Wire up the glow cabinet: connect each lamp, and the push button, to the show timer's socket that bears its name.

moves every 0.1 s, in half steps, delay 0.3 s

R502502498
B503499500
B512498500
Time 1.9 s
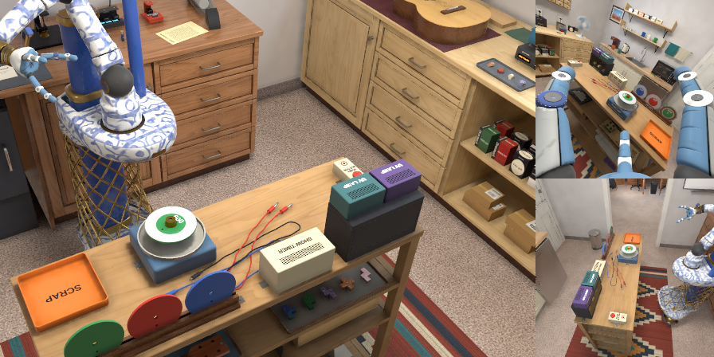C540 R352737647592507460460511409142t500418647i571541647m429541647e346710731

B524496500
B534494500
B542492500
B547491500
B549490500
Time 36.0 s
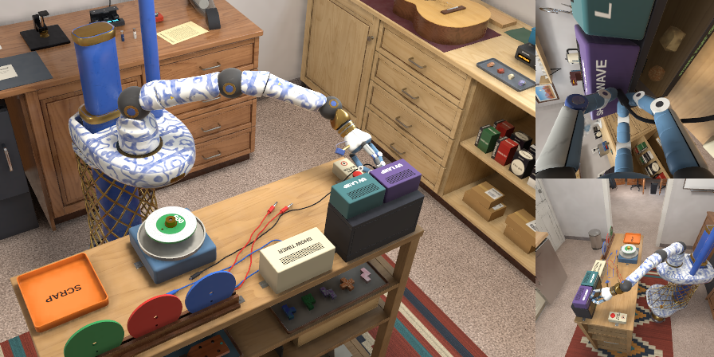C540 R599800622561551439498578563007t500480647i505504645m493501645e483756668

Rt500503499i498502502
Rt500504499i497501502m504500499
R510508486t500500501i495495500
Rt500497502i494488496m505498498
Rt500494503i493483492m508497496
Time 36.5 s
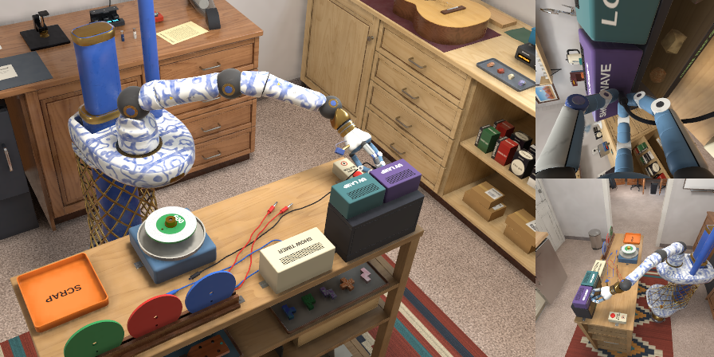C540 R599798620561551439499578563006t500484645i506508646m493503645e483757666

Rt500500502i507498498m493505501
Rt500494502i516505498m488509501
R510504490t500490502i520506498m487509502
R506502498t500487502i517505498
R500494506t500486503i506503500
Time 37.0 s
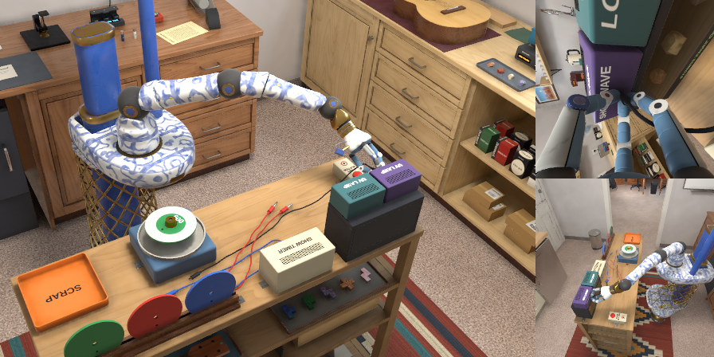C540 R598799620561551439499578563006t500484645i506507647m493503645e483757667

R490484516t500486503i498500501
R480478524i495499502
R471476532t500498501i496499501
R469474532t500505499
R480482524t500506499
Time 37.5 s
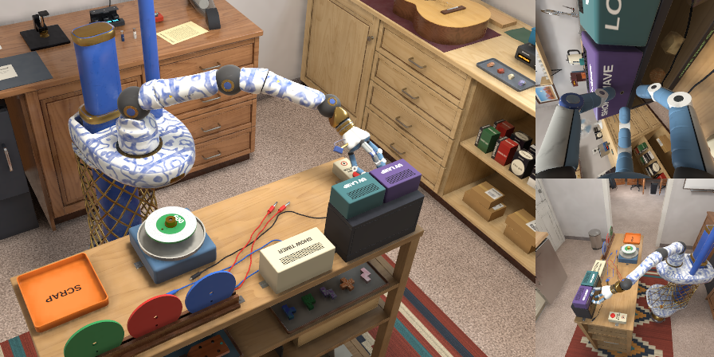C540 R596796622561551439499578563036t500471647i523513646m480512647e481749670

R490490514t500505499
R500498504
hold
hold
hold
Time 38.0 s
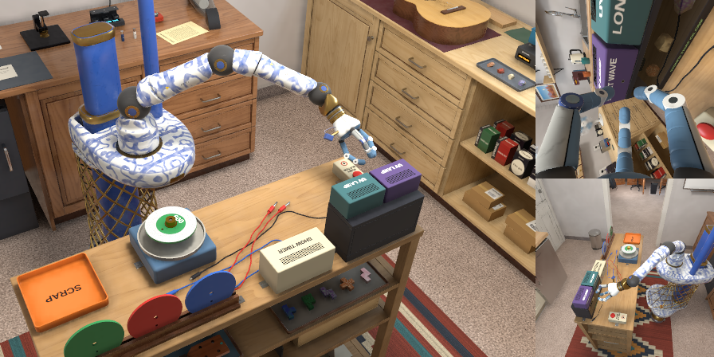C540 R590791629561551439499578563032t500475647i521512647m480512647e476740675

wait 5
Ri499500500m502499499
Rt500505498i493496497m509495496
Rt500501500i499499500m502499500
Rt500503499i495497498m505497498
Rt500510496i487493494m512493494
Rt500499500i500500501m499500500
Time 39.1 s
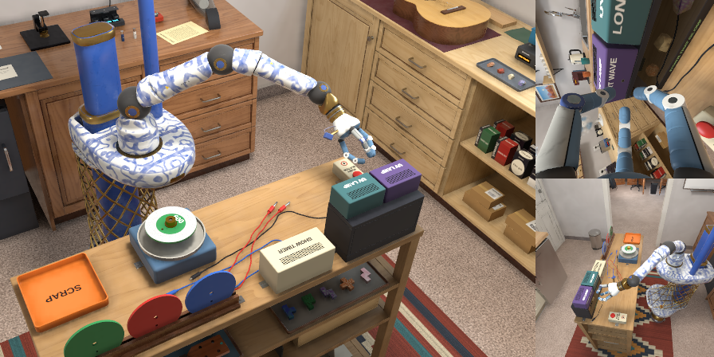C540 R589791629561551439498578563023t500479645i517510645m484509645e476740675

R508506498t500504499i496497498m504498498
R516516494t500495503i508504504m491505504
R522524490
R526528488
R526528488
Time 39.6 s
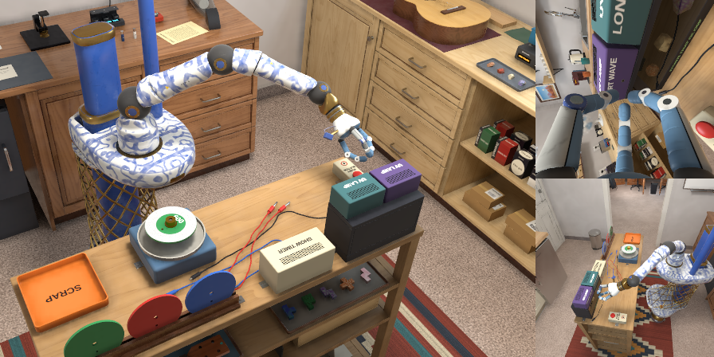C540 R590791629561551439498578563014t500482644i512507644m489506644e476740675

R526528490
R522522492
hold
hold
R508502500
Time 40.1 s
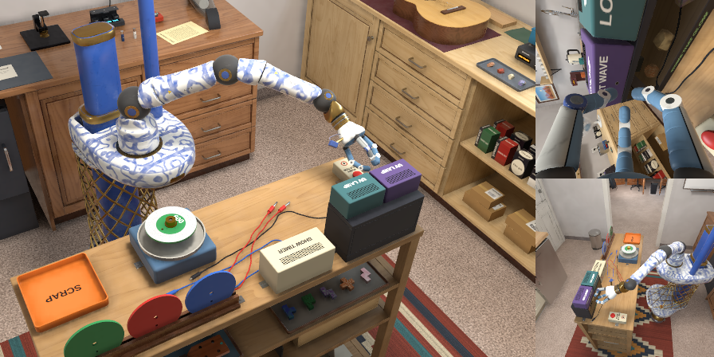C540 R595798626560551439498578563025t500479647i518510647m482510646e481750672

hold
hold
R506502498
hold
hold
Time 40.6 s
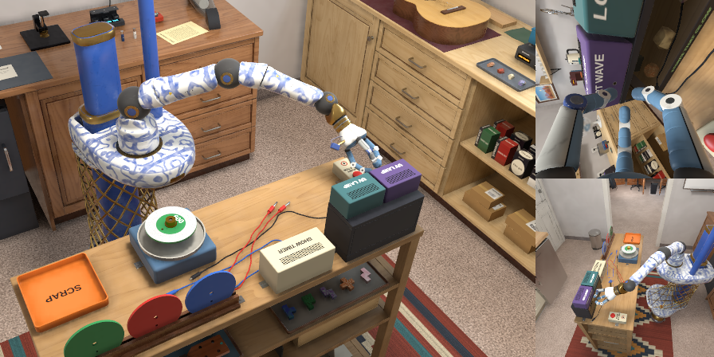C540 R595799626561551439498578563025t500479647i518510647m482510646e481750672

hold
hold
R506496500
R504490500
R504492500
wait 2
Rt500502500i492495500m509495500
Ri489494499m510494499
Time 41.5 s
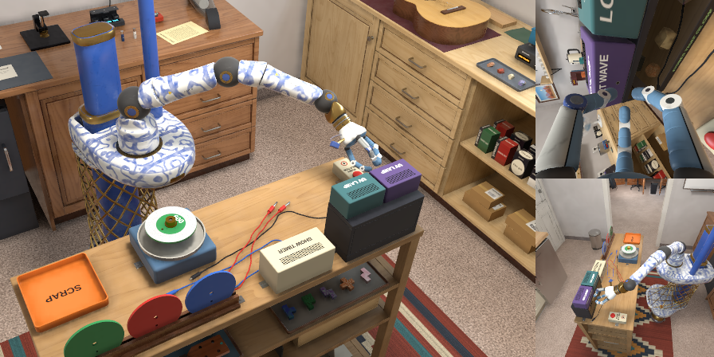C540 R595797627561551439498578563025t500479647i518510647m482510646e481749672

Ri489494498m511494498
Ri491495497m508495497
hold
hold
hold
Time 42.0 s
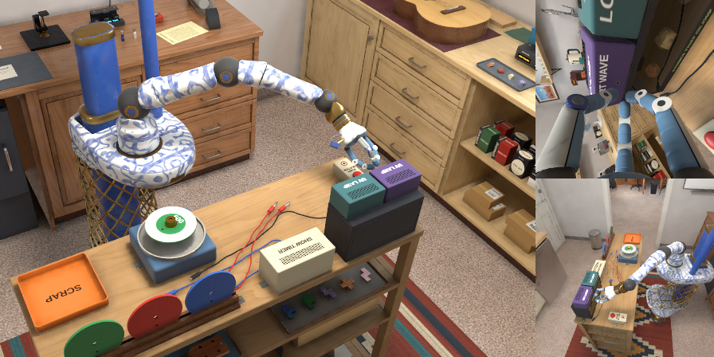C540 R595797627561551439498578563007t500481647i507504645m493504645e481749672

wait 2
R506498496
R504496492
R506496490
R510498488
R512500488
R512502488
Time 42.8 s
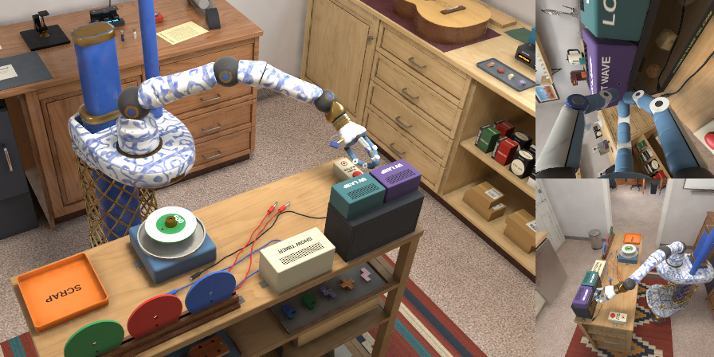C540 R595796626561551439498578563006t500481647i506502645m493502645e481748671

R514502490
R514502488
R514502488
R514502488
R516502490
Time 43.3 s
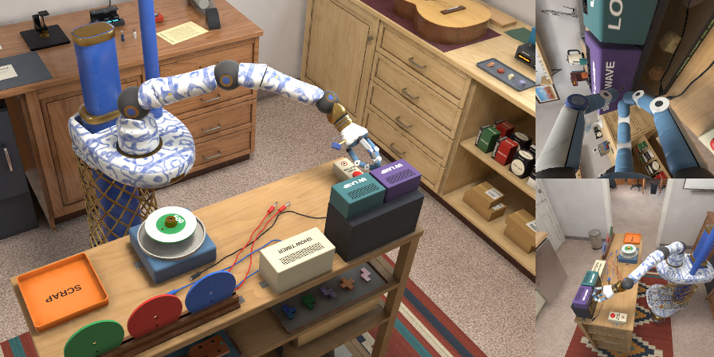C540 R596796623561551439498577563006t500481647i506502645m493502645e481750669

R514502490
R514502492
R512502494
hold
R510502496t500498501
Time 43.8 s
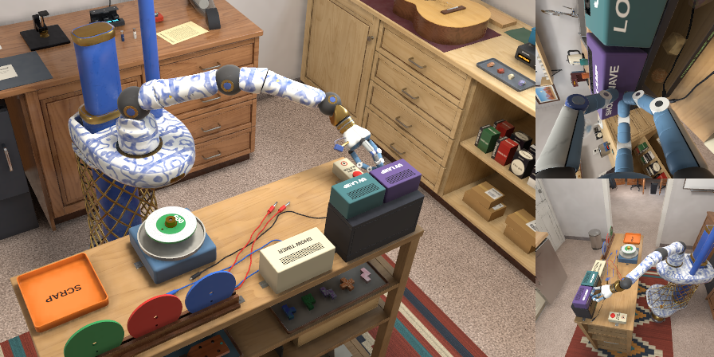C540 R598796621561551439499577563006t500481646i506502645m493502645e483754667

Rt500497501
Rt500496501
Rt500495501
R510506500t500495502
R510510500t500495502
R512508496
R514506492t500498501
R514506490t500500501
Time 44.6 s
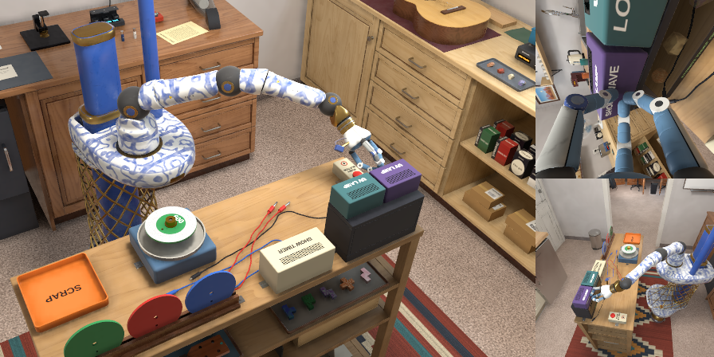C540 R598796621561551439499578563007t500480647i506502645m493502645e483754667

R514506490t500500501
hold
R514506492t500497502
Rt500493503
Rt500490503
